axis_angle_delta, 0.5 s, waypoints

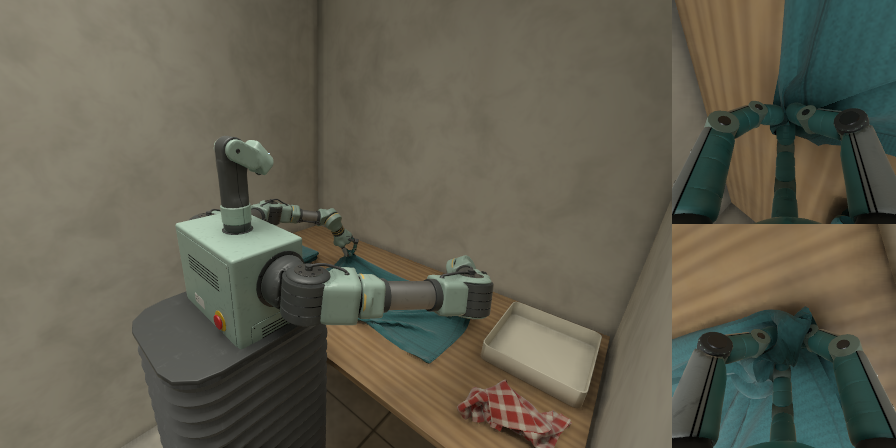R 714 -296 859, 52 6 -85, -65 -61 -45, 3, tips 0 -12 143, 7 4 142, -9 3 142. L 747 277 859, 52 -7 -85, -74 -53 -41, 2, tips 0 11 144, 7 -5 142, -8 -2 143. Base. Camera -298 -625 1531, 67 65 -36, 70 -72 2

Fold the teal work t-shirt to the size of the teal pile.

right position: 0.9 -0.1 -0.9; gripper: 1.4; thumb: 0.0 2.0 -1.2; index: -2.3 -1.3 -1.9; middle: 2.4 -1.1 -1.8
left position: 0.5 0.0 -0.9; gripper: 1.6; thumb: 0.0 -2.0 -1.3; index: -2.3 1.4 -1.9; middle: 2.4 1.2 -1.9
base: 0.0 0.0 0.0
